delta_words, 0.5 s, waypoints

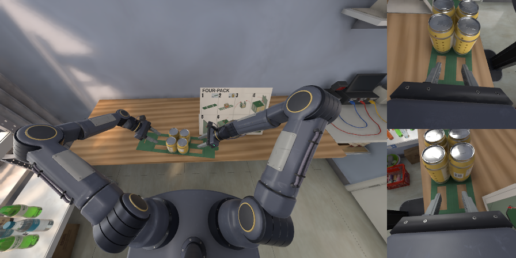R 40 659 400, -70 71 9, 12 0 99, 48. L -220 658 431, 70 70 -9, -12 0 -99, 48. Base. Head 0 53. Camera 718, 0 80 60, 100 0 0

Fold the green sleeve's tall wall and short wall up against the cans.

R right 4 down 38 away 1 tipaway 0 L left 5 down 39 away 1 tipaway 0
